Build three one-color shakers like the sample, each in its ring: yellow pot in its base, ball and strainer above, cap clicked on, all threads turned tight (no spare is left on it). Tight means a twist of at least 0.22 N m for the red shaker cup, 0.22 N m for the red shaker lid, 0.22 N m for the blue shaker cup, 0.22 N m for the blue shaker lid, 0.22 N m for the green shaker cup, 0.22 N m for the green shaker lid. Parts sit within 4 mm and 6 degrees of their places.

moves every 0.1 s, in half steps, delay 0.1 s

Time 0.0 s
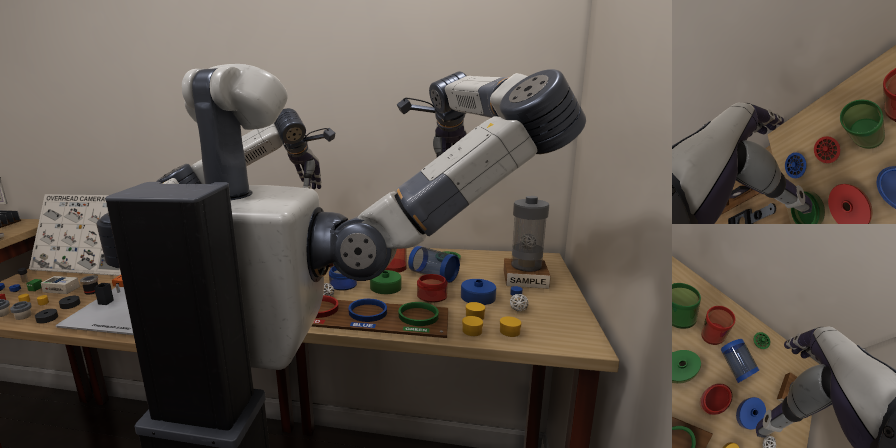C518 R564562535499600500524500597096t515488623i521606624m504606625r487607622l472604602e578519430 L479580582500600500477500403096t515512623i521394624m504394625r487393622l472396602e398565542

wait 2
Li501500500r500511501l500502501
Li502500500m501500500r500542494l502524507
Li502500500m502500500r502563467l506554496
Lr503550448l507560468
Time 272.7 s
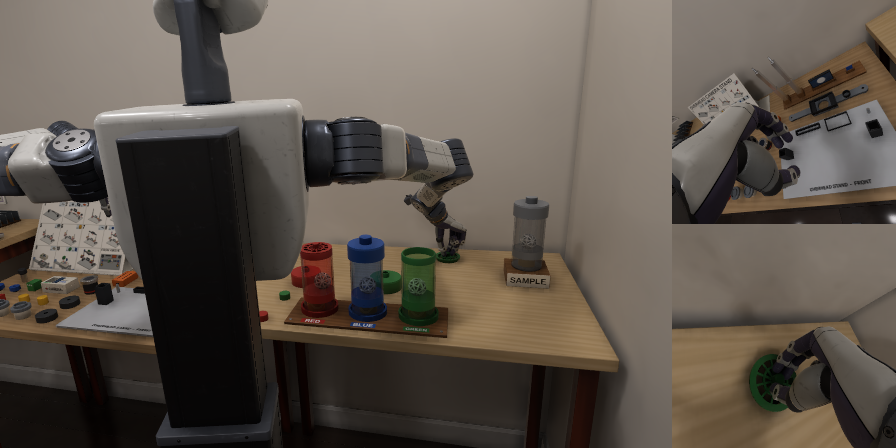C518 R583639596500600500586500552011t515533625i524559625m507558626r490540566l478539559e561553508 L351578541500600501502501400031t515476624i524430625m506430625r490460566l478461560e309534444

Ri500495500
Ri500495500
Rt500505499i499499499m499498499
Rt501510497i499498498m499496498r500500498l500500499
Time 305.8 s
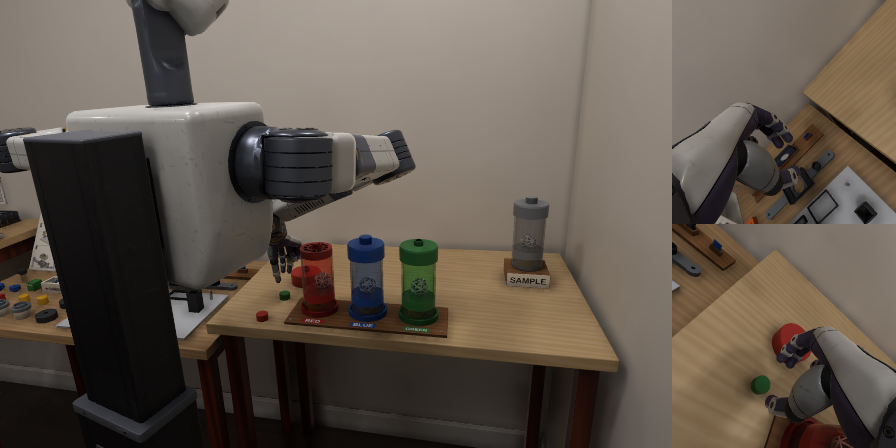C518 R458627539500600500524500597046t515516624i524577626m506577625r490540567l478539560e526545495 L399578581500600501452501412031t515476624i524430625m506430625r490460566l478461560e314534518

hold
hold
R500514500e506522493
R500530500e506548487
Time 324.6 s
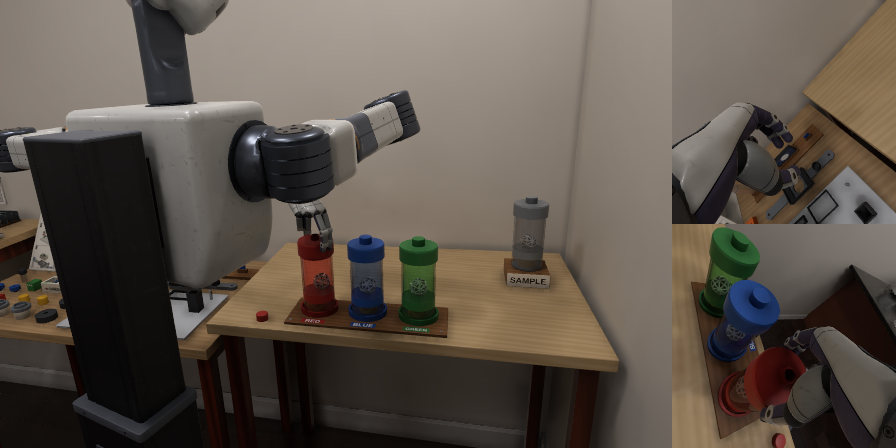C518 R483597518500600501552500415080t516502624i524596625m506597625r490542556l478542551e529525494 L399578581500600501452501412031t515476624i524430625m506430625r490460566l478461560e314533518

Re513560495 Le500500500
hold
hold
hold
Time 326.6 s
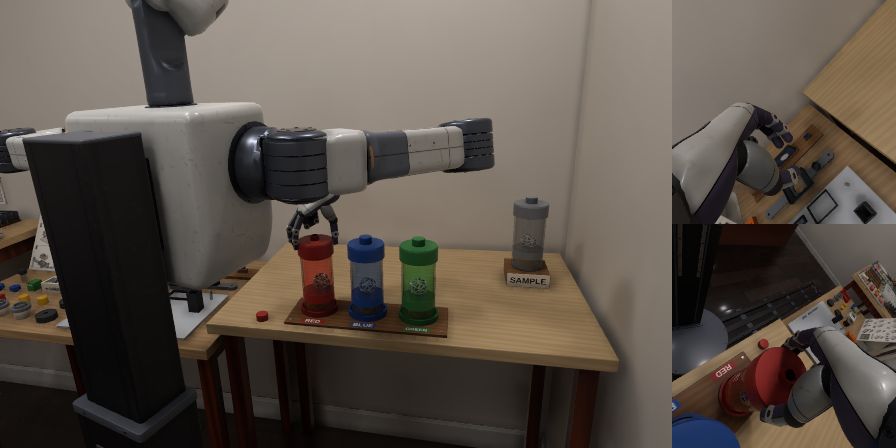C518 R484598517501600500400501495080t516501624i524596625m506597625r490542556l478542551e559536464 L399577581501600501452501412031t515476624i524430625m506430625r490460566l478461560e314534518

R500512500500590500500e522466456
R500512500500580500500e511464472
R499512498500572500500e503458486
R499510498498568501500e499472496
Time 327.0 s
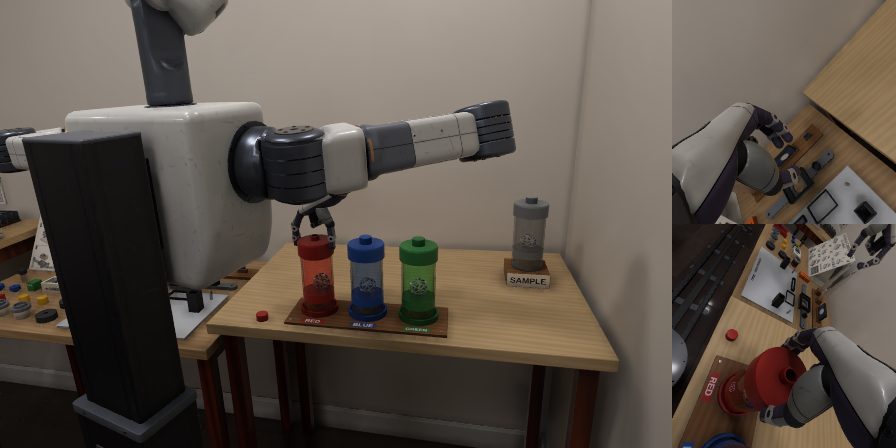C518 R484598517501600500415500552080t516501624i524596625m506597625r490542556l478542551e564529455 L399578581501600501452501412031t515476624i524430625m506430625r490460566l478461560e314534518

R499510498498568501500
R500510500500572500500
R500510500500576500500
R498510501500586500500
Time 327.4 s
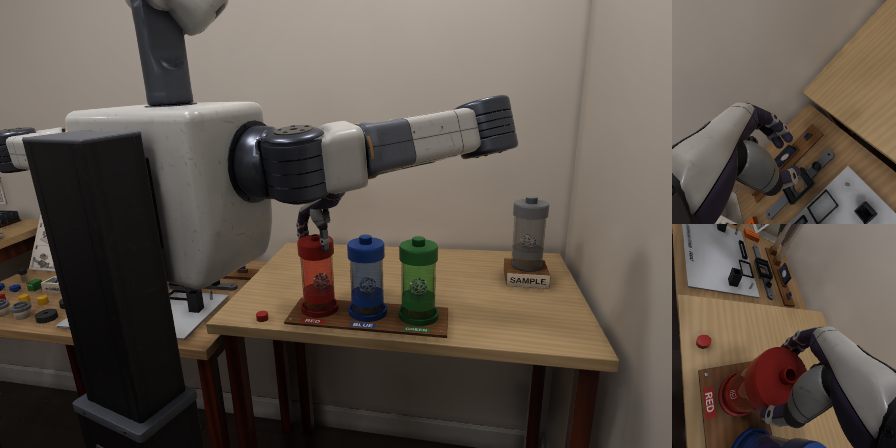C518 R483598517500600500449500586080t515501624i524596625m506597625r490542556l478542551e564527454 L399578581501600501452501412031t515476624i524430625m506430625r490460566l478461560e314534518

R499510503500602500500e471548560
R499510503500614500500e453546586
R499510503500620500500e432542604
R499508503500622500500e419548604
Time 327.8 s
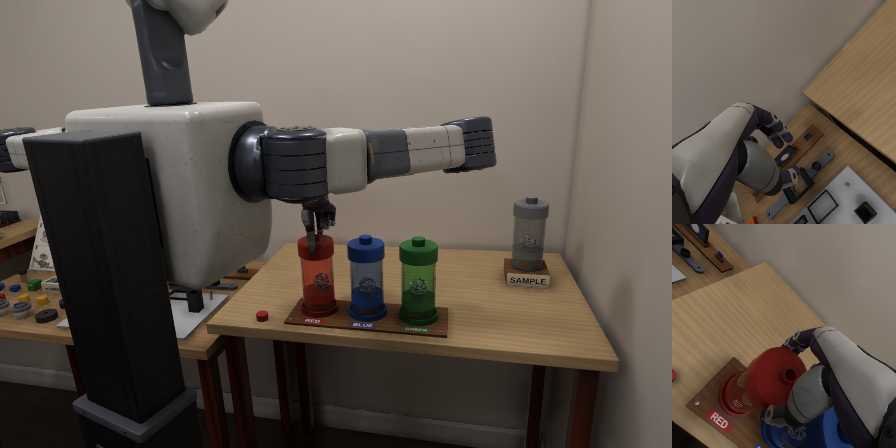C518 R483598517499600500517500599080t515501624i524596625m506597625r490542556l478542551e559536464 L399578581500600501452501412031t515476624i524430625m506430625r490460566l478461560e314534518

R500508504499622498500e411510605
R501510502497620499500e406468597
R501508502497622499500e410438584
R501508502499598498500e429444556
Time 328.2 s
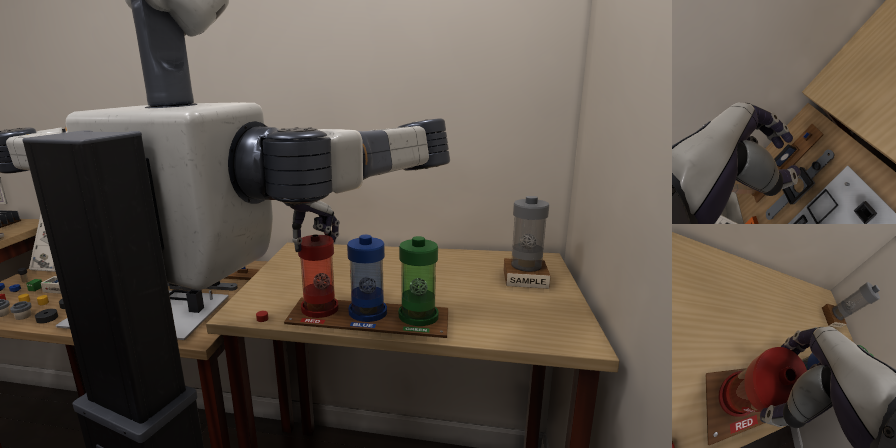C518 R483598518499600500584501554080t515501624i524596625m506597625r490542556l478542551e543537484 L399577581500600501452501412031t515476624i524430625m506430625r490460566l478461560e315534518

R502508499499554498500e459470528
Le500506500
hold
hold
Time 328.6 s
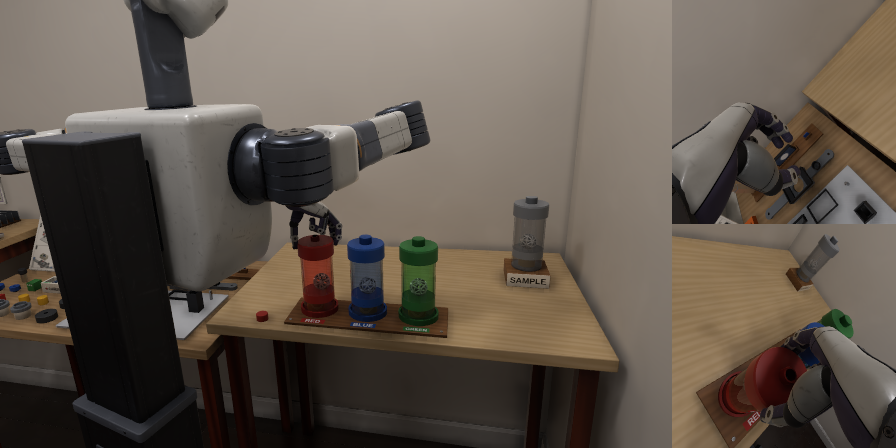C518 R483598518500600501597500523080t515501624i524596625m506597625r490542556l478542551e534529491 L399577581501600501452501412031t515476624i524430625m506430625r490460566l478461560e314535518

hold
R500508500e498518501
Re504532499
Re507544495
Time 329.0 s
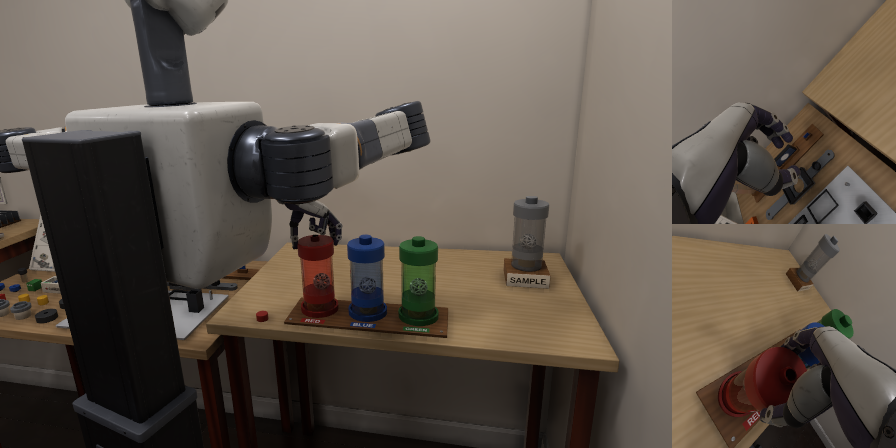C518 R483598518500600500597500523080t516501624i524596625m506597625r490542556l478542551e534530491 L399578581501600501452501412031t515476624i524430625m506430625r490460566l478461560e314534518

Rt501529498i498484501m501485500e507544495
R502504499t500511501i499494501m500494501 Le500500500
R500498500t500499500i500501500m500501500e501512497
R500498500t500497500i500503500m500503500e500502500 Le500492500
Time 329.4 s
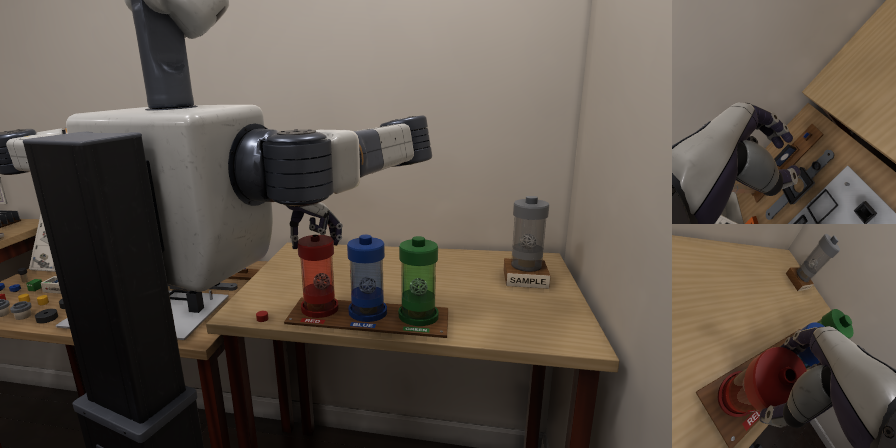C518 R483598518500600500597500523082t515500624i524596625m506598625r490542556l478542551e535536490 L399577581501600501452501412031t515476624i524430625m506430625r490460566l478461560e314535518

Rt500496500i500505500m500505500
Rt500486498i500507500m500509500r500498503l500499503
Rt500489498i500504500m500506500r500498506
Rt500494499i500503500r500499505l501497504
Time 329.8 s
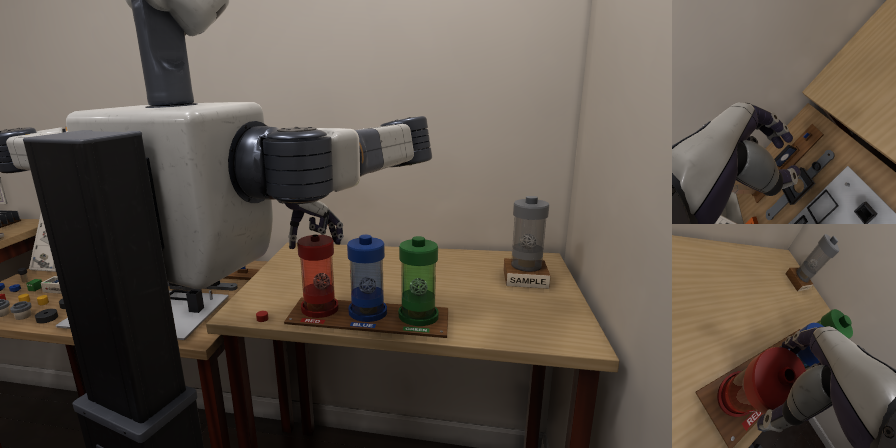C518 R483598518500600500597500523096t515489623i524604625m506605625r490541558l478541553e535536490 L399578581501600501452501412031t515476624i524430625m506430625r490460566l478461560e314534518

R502500499500496500500t500501500r500500503l501498503
R502500499500460500500m500499500r500500502l501499503
R499500498500418500500r500500502
R499500496500390500500r500500502l500500502e559452451
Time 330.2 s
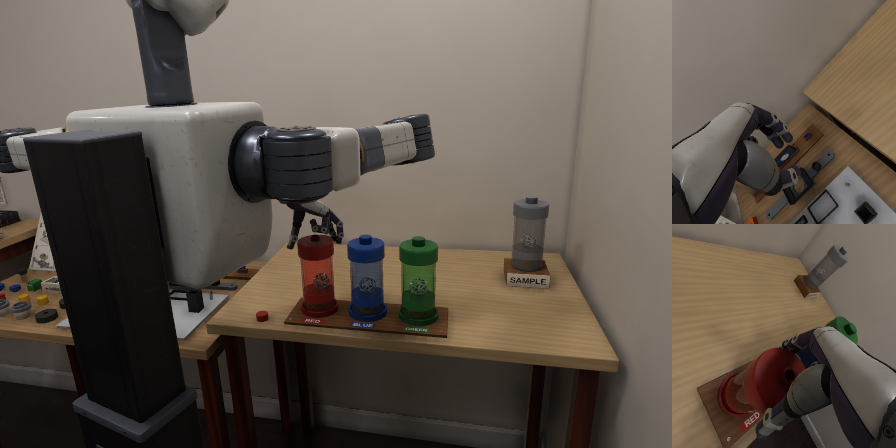C518 R483598518500600500592500540096t515488623i524604625m506606625r490540563l479539557e537535489 L399578582501600501452501412031t515476624i524430625m506430625r490460566l478461560e314534518

R500500496500386500500r500500502
R503498497500384500500r500500502l500500502e576456417
R501500497500384500500r500500502
R501500497500384500500e572468399
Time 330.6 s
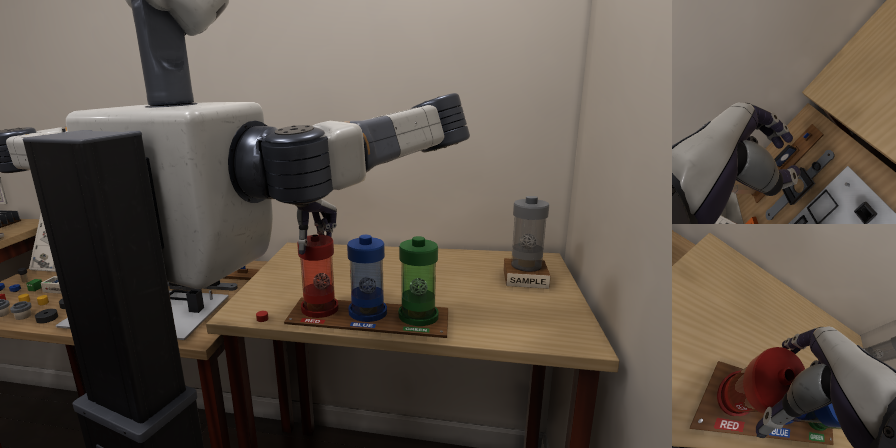C518 R483598518500600499536500593096t515488623i524604625m506606625r490540565l478539559e550526477 L399578581501600501452501412031t515476624i524430625m506430625r490460566l478461560e314534518

R501500497501386502500
R501498497499394503500e535454427
R502498499499408503500
R503500501499418503500e489426487
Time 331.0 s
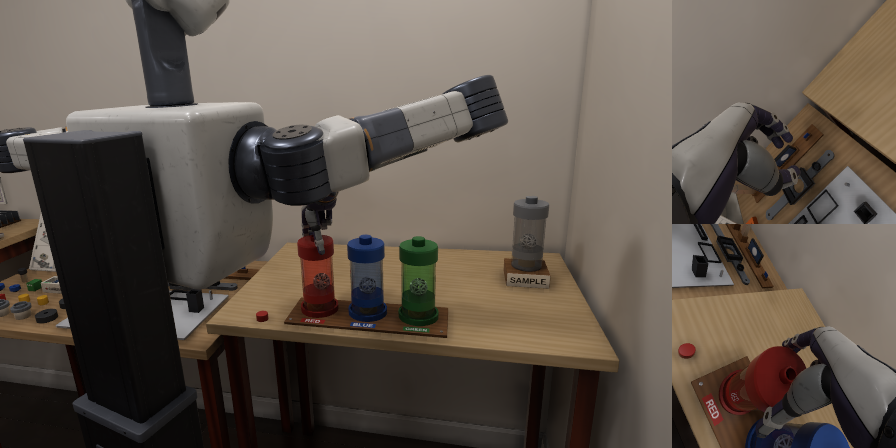C518 R483598517501600499461501592096t515488623i524604625m506606625r490540566l478539560e560519460 L399577581501600501452501412031t515476624i524430625m506430625r490460566l478461560e314534518

R501500502501434502500
R501498504501450502500
R503498503501460502500e486470507
R504498505502460499500e509522497
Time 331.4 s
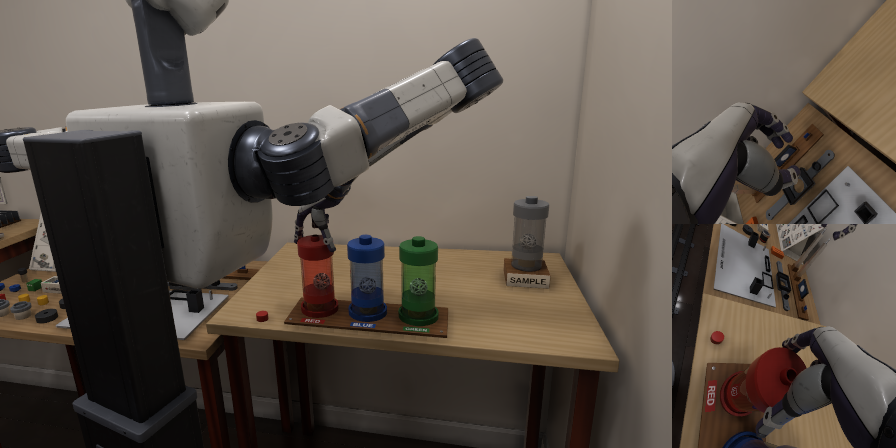C518 R483598517500600499426501567096t515488623i524604625m506606625r490540566l478539560e557505459 L399578581500600501452501412031t515476624i524430625m506430625r490460566l478461560e314534518

R501500502500458500500
R502502499500450500500
R502502499500436500500
R500500500500426500500
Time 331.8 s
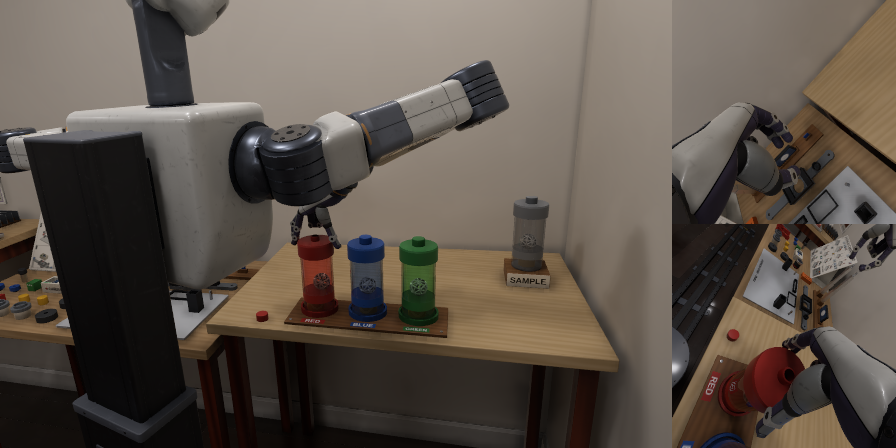C518 R484598517501600500409501541096t515488623i524604625m506606625r490540566l478539560e560514458 L399578581500600501452501412031t515476624i524430625m506430625r490460566l478461560e314534518

R501500502500412500500e489562538
R501500504500396500500
R501500504498386501500e454536577
R499502503498384501500e441522583
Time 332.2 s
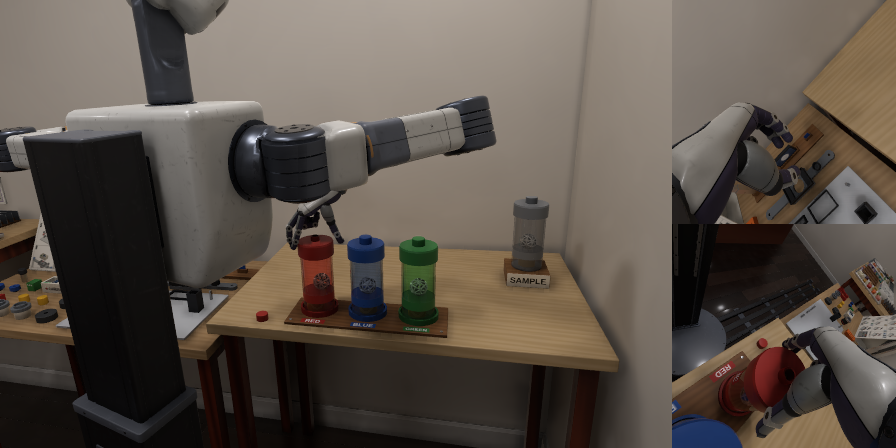C518 R484598518500600500403500477096t515488623i524604625m506606625r490540566l478539560e559527465 L399577581500600501452501412031t515476624i524430625m506430625r490460566l478461560e314533518

R499502503500384500500
R499500503501382497500e428498578
R501500502501384497500
R501500504501384497500e427488563
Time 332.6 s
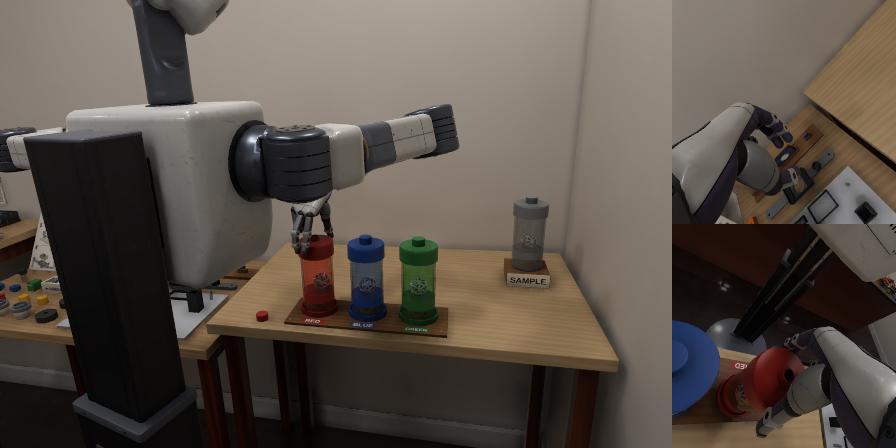C518 R484598518499600500449500414096t515488623i524604625m506606625r490540566l478539560e546531481 L399578581500600501452501412031t515476624i524430625m506430625r490460566l478461560e314533518

R501500502499384498500
R499500503500384496500e441482541
R499502503500412496500
R501500502501454497500
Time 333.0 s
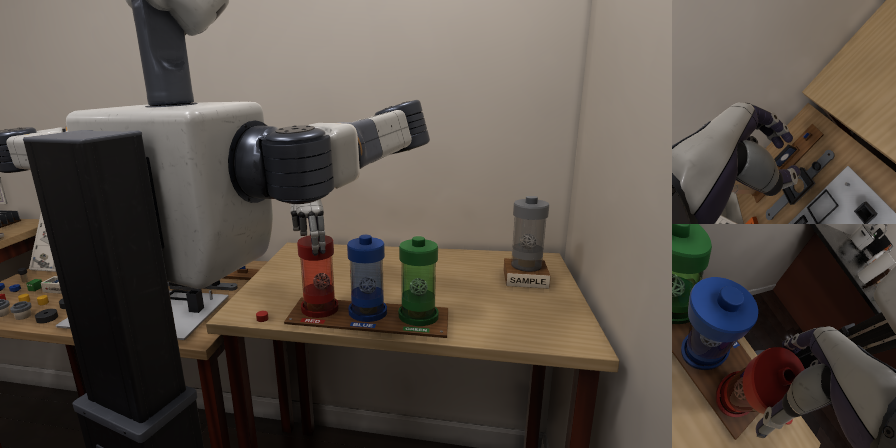C518 R483598518499600500525500403096t515488623i524604625m506606625r490540566l478539560e534529491 L399578581500600501452501412031t515476624i524430625m506430625r490460566l478461560e314534518

hold
hold
hold
hold
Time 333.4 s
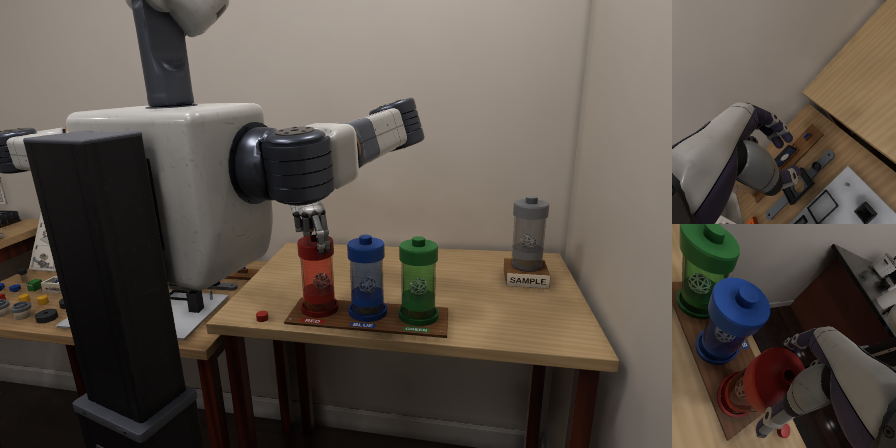C518 R484598518500600500536500407096t515488623i524604625m506606625r490540566l478539560e531528493 L399578581500600501452501412031t515476624i524430625m506430625r490460566l478461560e314534518

Rt500503501i500499500m500499500
Rt500508501i500496500m500495500
Rt500508501i500497500m500495500
Ri500504499m500495500
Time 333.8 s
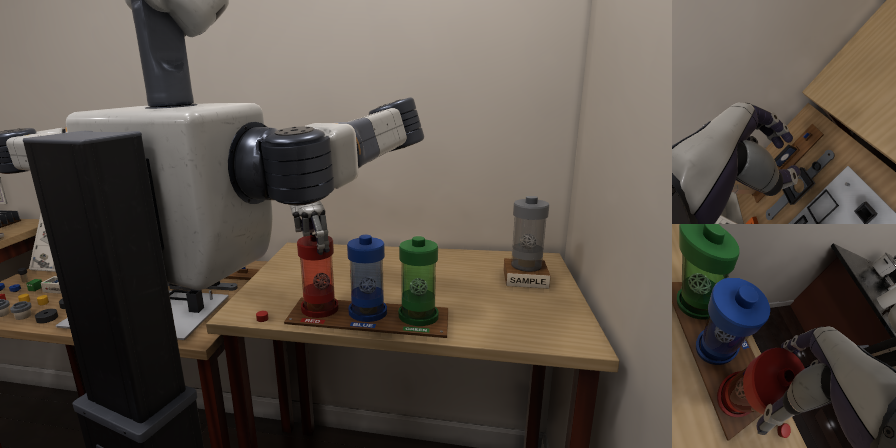C518 R484598518500600500536500407093t515492624i524599626m506603625r490540566l478539560e531528493 L399578581500600501452501412031t515476624i524430625m506430625r490460566l478461560e314534518

Rt500498501m500495500
Rm500495500
Rm500499500
Rt500511502i499494501m500494500r500500499l501500499
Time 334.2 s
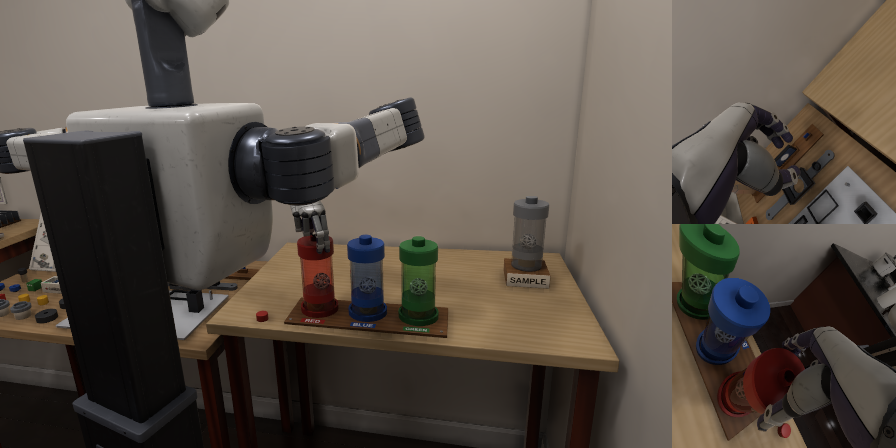C518 R484598518500600500536500407093t515493625i524603625m506597625r490540566l478539560e531528493 L399578581500600501452501412031t515476624i524430625m506430625r490460566l478461560e314534518

Rt500526503i499488503m500488500r500500497l501500497
Rt501535502i499484503m500483499
Rt501531501m500482499r500500497l501500497
R500506500t501531500i499486502m500480499r500500497l501501497
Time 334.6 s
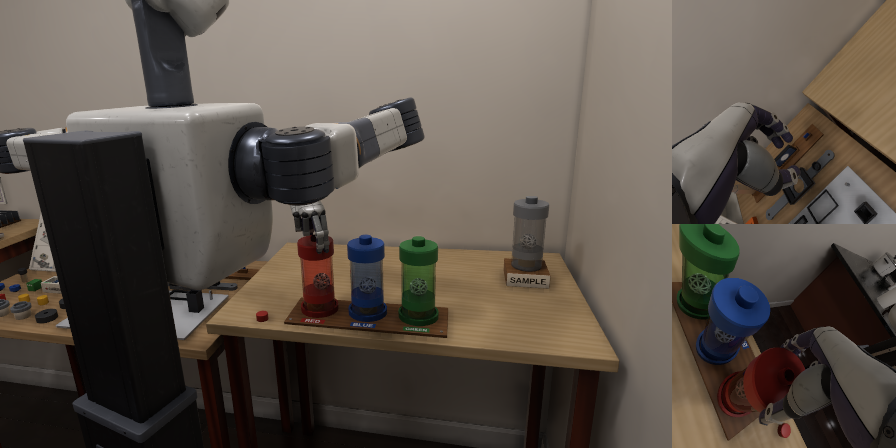C518 R484598518500600500536500407083t515499626i524598627m506597625r490540563l479539557e531528493 L399578581500600501452501412031t515476624i524430625m506430625r490460566l478461560e314534518

R500514500
R500516500500526500500r500500497l500500498e506512498
R502514499500568500500l500500498e526514484
R503514501500600500500r500501497l500500498e543516471
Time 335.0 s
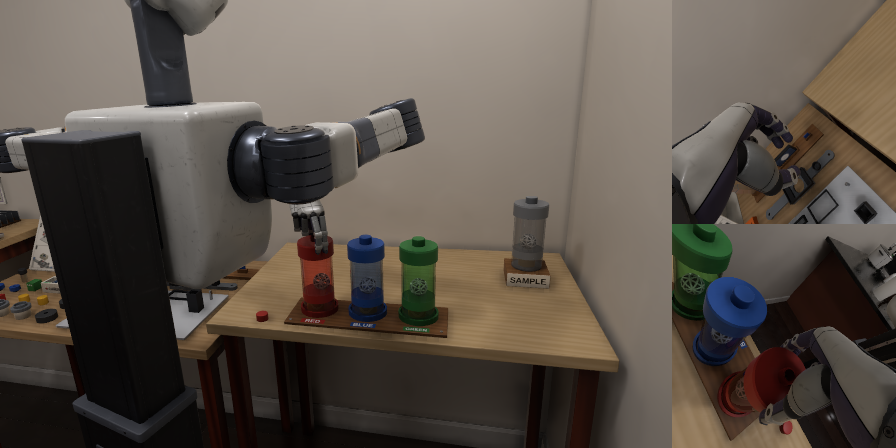C518 R484598518500600500525500403082t515499626i524597627m506597625r490540560l479539554e531528493 L399577581501600501452501412031t515476624i524430625m506430625r490460566l478461560e314534518

R504514499501610502500e559518457
R502514499501610502500e564516449
R502514499501612502500r500501498l500501499e568514441
R502514499500614500500e569506432
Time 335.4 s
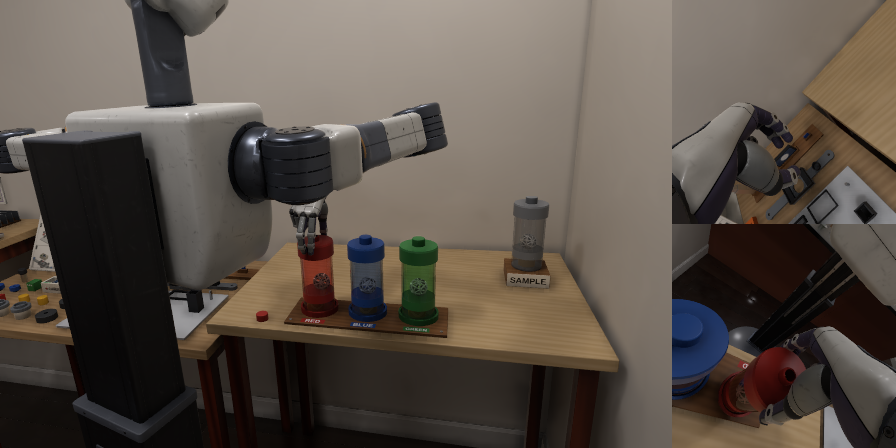C518 R484598518500600500453500412082t515499626i524597627m506597625r490541558l479540552e542530485 L399578581501600501452501412031t515476624i524430625m506430625r490460566l478461560e314534518

R501514497501612502500e567502426
R501512497501610502500t502531500r500501499l500501499e563494422
R501512497500612500500e558486419
R501512497500608500500e544474428
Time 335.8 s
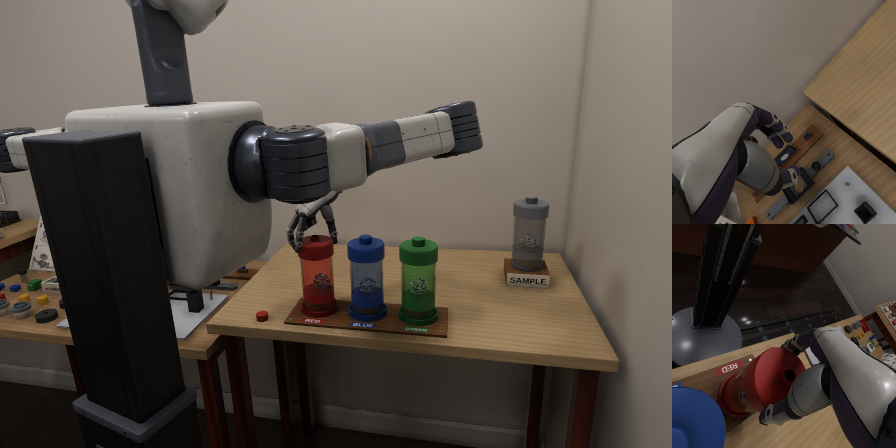C518 R484598518500600500405500469082t515499626i524597627m506597625r490542556l478541551e555529471 L399578581501600501452501412031t515476624i524430625m506430625r490460566l478461560e314534518

R499512498500604500500e530456442
R499512498501592502500e513438461
R499512498500570500500e496428484
R502512499500552500500e482430502
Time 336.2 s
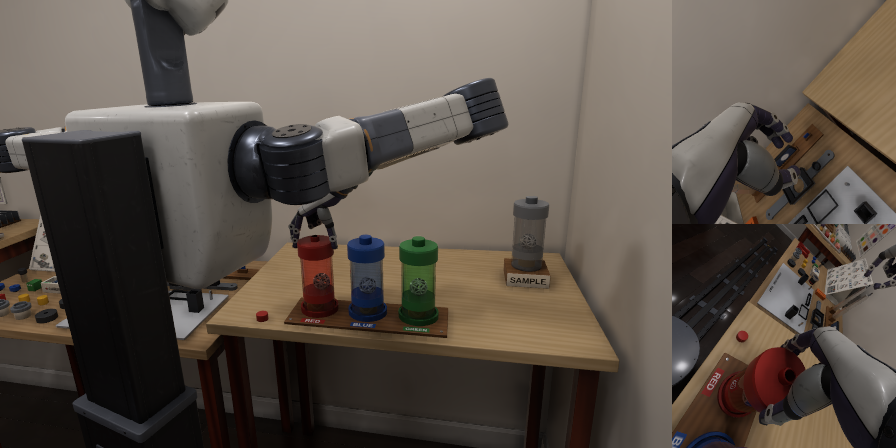C518 R484598517500600500406500535082t515499626i524597627m506596625r490543556l478541551e561521459 L399577581501600501452501412031t515476624i524430625m506430625r490460566l478461560e314534518

R500512500500544500500
R501512497498542501500e469436515
R500512496498542501500e488474507
R499512496498548501500e519540489
